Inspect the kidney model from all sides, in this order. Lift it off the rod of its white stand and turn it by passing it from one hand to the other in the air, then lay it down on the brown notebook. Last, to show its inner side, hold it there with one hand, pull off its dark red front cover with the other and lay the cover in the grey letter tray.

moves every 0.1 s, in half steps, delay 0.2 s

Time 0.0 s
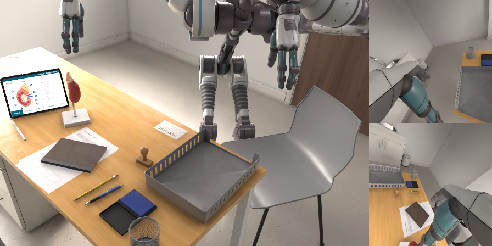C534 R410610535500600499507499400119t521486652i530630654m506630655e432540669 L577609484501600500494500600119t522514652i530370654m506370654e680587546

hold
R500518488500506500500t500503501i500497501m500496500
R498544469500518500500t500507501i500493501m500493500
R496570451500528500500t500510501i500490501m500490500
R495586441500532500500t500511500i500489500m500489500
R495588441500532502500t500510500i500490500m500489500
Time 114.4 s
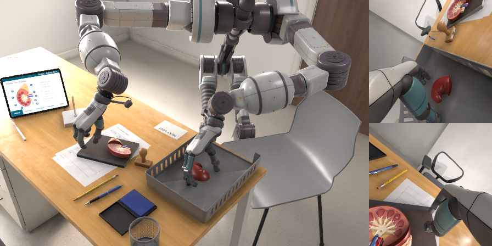C534 R420693496490599510428500431013t522534653i523582655m509554593e402611614 L526700465525591468578500562098t521499653i530376653m506385655e641627529

Li501506501
Li501507501
Li500507501
Li500507501
Li500506501
Li500506501
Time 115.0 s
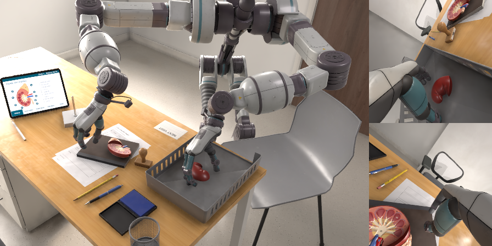C534 R420693496490599510428500431013t522534653i523582655m509554593e402611614 L526700465525591468578500562095t521499653i530383654m506385655e641626529

hold
Li500505501
hold
L502498500
L502484500
L502466500
L500448500i500498500
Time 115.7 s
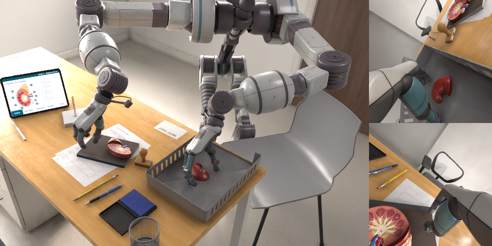C534 R420693496490599510428500431013t522534653i523582655m509554593e402611614 L526699465525591468578500562093t521499653i530387655m506385655e642626529

R500502502 L502434502502498500500i500497500e504458499
R502508502 L505420505504496502500e514450502
R504512502 L511412507505496505500e518454502
R506512501 L517410510509494507500e526458505
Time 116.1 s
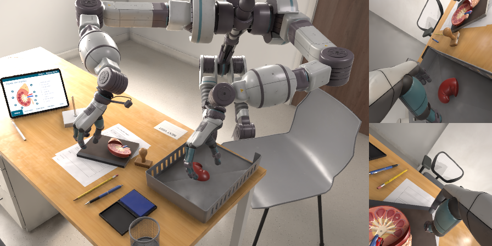C534 R420694496490599510428500431013t522534653i523582655m509554593e402611614 L526688465525592469578500563094t521499654i530386655m506384655e643618529

R504516502 L523414513513492510500e533458508
R502514500 L524418515513492512500e531464508
R500516500 L522428515511494509500e529472508
R500518502 L519442512509494507500e523478507
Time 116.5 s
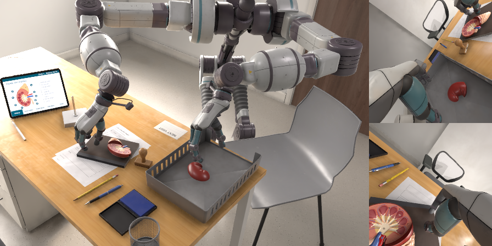C534 R421696496490599510428500431013t522534653i523582655m509554593e402611613 L530670468521595476575500566094t521499654i530385655m506384655e650610530

R498522502 L511458507507496505500e517478506
R498522502 L504480502506498503500e508490503
Rt500501500
hold
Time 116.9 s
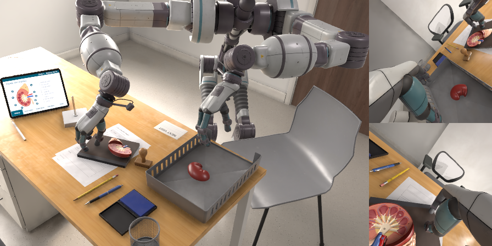C534 R422696496490599509428499431013t521534653i523581655m509554593e402611612 L533658471516597482573500569094t521499654i530385655m506384655e653606531

hold
hold
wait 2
Rt501502499i500501500 L495502495
hold
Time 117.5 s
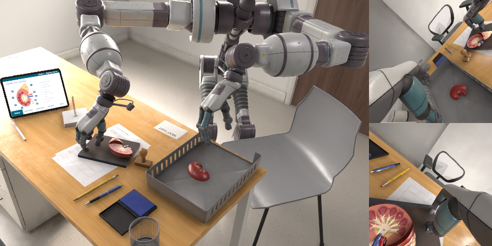C534 R422696496491599509428499431013t521534653i523581655m509554593e402611612 L533658471517597483573500569094t521499654i530385655m506384655e653606531

Rt501503499 L496502498
hold
Rt501503500i500499500
R494524503t501506499i501496499m500500498
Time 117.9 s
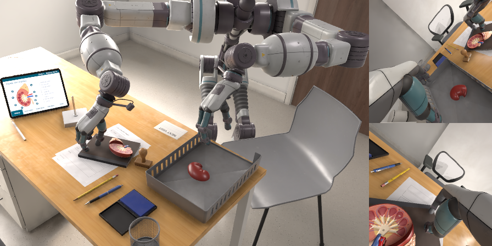C534 R422697496491599509428499431014t521533653i523581654m509554593e402611612 L533658471517597483573500569094t521499654i530385655m506384655e653606531

R494526503t501510498i501492498m500499496
R486528502t501511498i501492498
R478526499i501494499m500500496
R466526496m500500496
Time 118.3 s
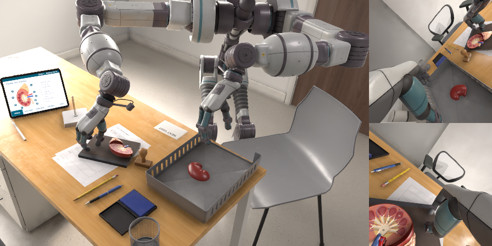C534 R422697496491599509428500431007t521536652i524574653m509554589e402610612 L533658471517597482573500569094t521499654i530385655m506384655e653606531

R459526493t501504500i500501501m500500496
R447524491t500502500i499504501m500500496
R437524490t500499501i499506502m500500496
R429524487t500498501i499507502m500501498
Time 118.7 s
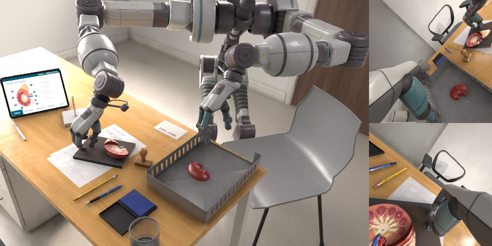C534 R414697494491599510428501431002t522540652i525572653m509554584e402611613 L533658471517597483573500569094t521499654i530385655m506384655e653606531

R427524487t500498501i499507502m500501501
R429526487t500498500m500500503
R433526489i499506501m500500504
R441526490t499500500i499506501m500500504
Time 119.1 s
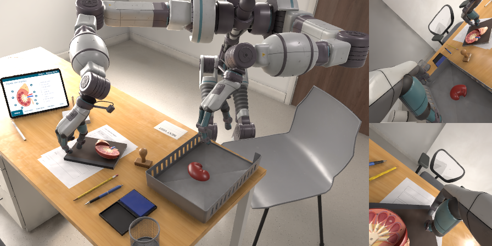C534 R402697490492599510428501431009t522535653i524574653m509554585e402611613 L533658471517597482573500569094t521499654i530385655m506384655e653606531

R449526491m500500504
R458526495m500500503
R466526498t499501500i499504501m500500503e500506498
R476526501m500500503e498512500
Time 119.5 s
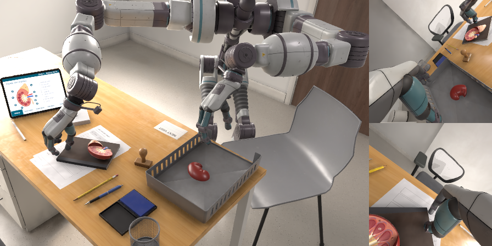C534 R394697488492599510428501431014t522533653i524580654m509554589e403610611 L533658471517597482573500569094t521499654i530385655m506384655e653606531

Rt500503500
Rt500504500m500500502
hold
hold
